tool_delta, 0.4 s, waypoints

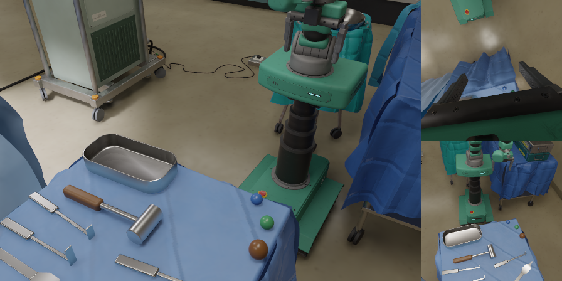R 243 339 800, 0 100 0, 83 0 -56, 110. Camera 1465, 0 61 80, 100 0 0

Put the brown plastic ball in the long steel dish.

R486504508500498499490
